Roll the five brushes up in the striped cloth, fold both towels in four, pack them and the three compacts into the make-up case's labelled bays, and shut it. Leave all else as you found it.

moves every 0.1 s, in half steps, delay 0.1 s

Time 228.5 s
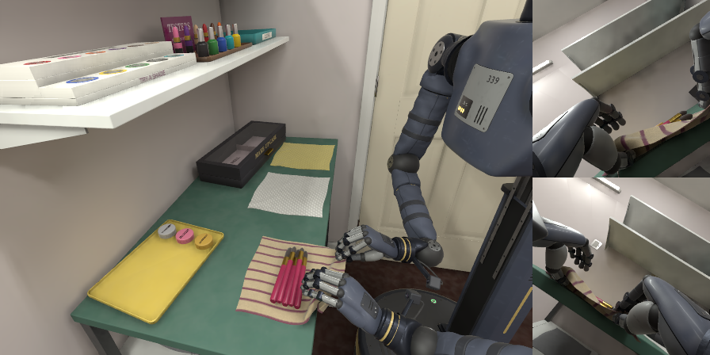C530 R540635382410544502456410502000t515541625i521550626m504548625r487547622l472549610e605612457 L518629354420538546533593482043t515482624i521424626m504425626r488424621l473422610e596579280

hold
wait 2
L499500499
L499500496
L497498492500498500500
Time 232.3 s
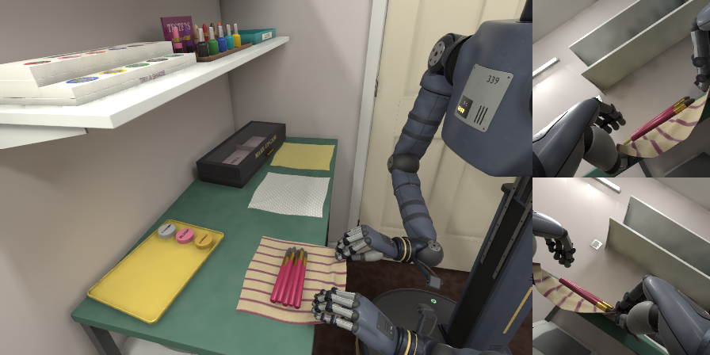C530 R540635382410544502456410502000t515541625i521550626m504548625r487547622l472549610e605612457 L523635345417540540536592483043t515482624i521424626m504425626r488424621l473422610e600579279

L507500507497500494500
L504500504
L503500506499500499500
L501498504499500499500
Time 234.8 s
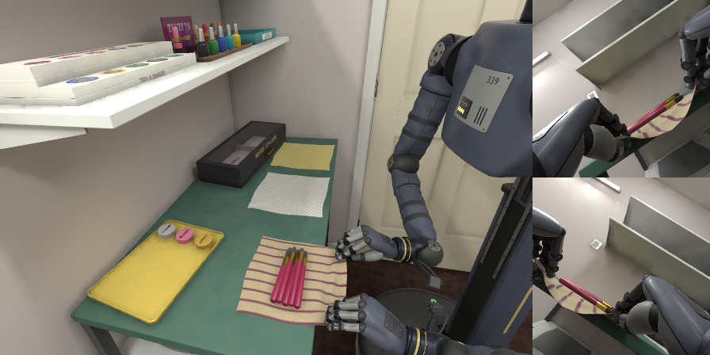C530 R540635382410544502456410502000t515541625i521550626m504548625r487547622l472549610e605612457 L527637345421547538543588480000t515464625i521451625m504451625r488448622l472445609e601576276

Lt501492499r500504500l501505500
Lt501492498i499501500m500502499l501504500
Lt502485495i499506498m501505498
Lt502478492i499511496m501507497
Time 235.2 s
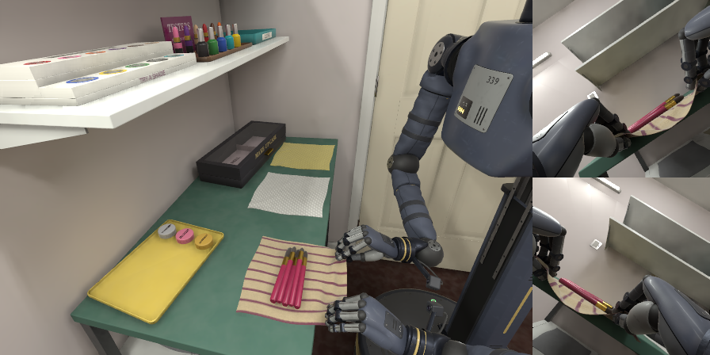C530 R540635382410544502456410502000t515541625i521550626m504548625r487547622l472549610e605612457 L527637345420547538542588480000t514462626i521449626m503452626r487453622l472450609e601576276

Lt503476490i499513495m501507496
hold
Lt502476490
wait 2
R499496501500502494500 L499498499497500494500
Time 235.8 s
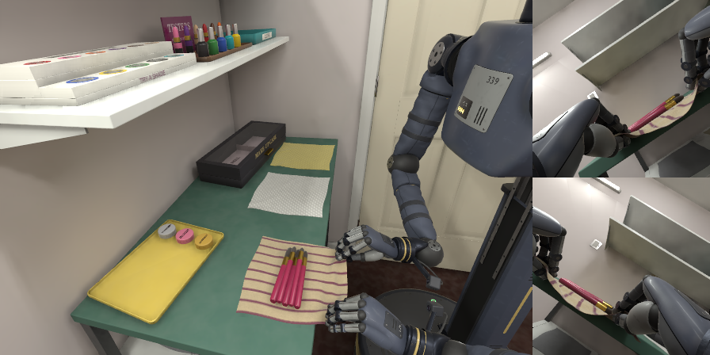C530 R540635382410544502456410502000t515541625i521550626m504548625r487547622l472549610e605612457 L527637345420547538543588480000t515459625i523451625m504453626r488453622l473451609e601576276

R499492501500502486500 L496494499494498489500
R497490503498502479500 L494488497493496482500
R499488504497504475500 L496486496491496477500
R497486506498504473500 L494486497490496476500
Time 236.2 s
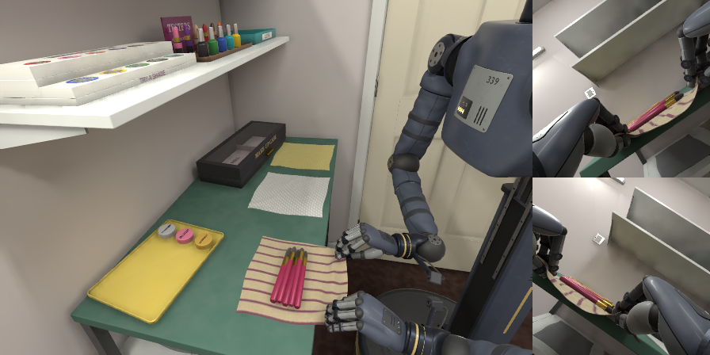C530 R539634382415552503448414503000t515541625i521550626m504548625r487547622l472549610e606613459 L526636345424554535550584478000t515459625i523451625m504453626r488453622l473451609e601573274

R496486504500504472500 L494486497490498476500
R493486504500504472500 L494486497489498477500
R494486503498504473500e500498497 L493486496489496477500
R496488504497504475500e497498497 L494486497490496479500
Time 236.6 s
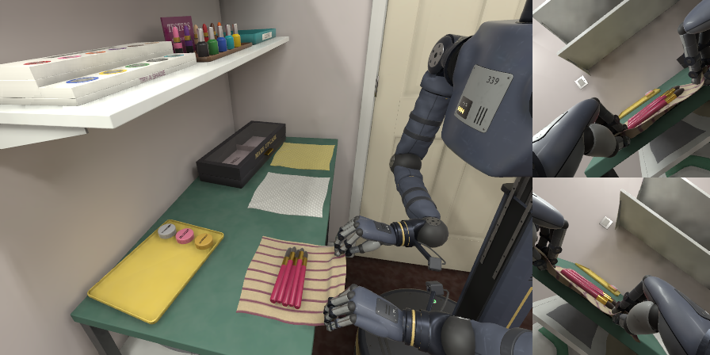C530 R539632384427568505432427505000t515541625i521550626m504548626r487547622l472549610e608613459 L525634344434569529564572473000t515459625i523451625m504452626r488453622l473451609e602566270

R496490504498504479500 L494488497491496480500
R497492503500502483500 L496492496494498486500
R500494503500502489500 L497494497496498490500
R500496503500502494500
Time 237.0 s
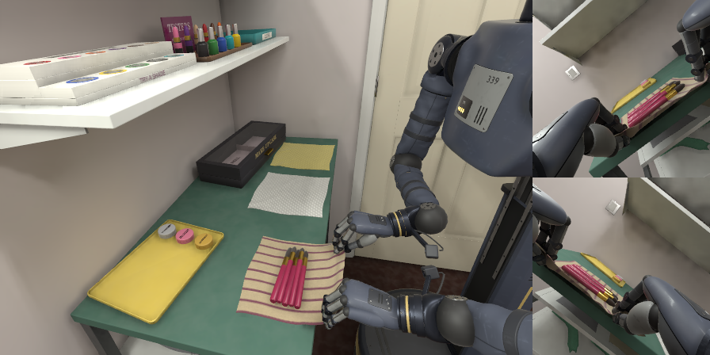C530 R538630384440580505421440508000t515541625i522551626m504548626r487547622l472549610e608613458 L525632343444580523574560471000t515459625i523450625m504452626r488453622l473451609e601561268

R500500503
hold
hold
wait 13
R497494503499500499500 L497494497500500497500
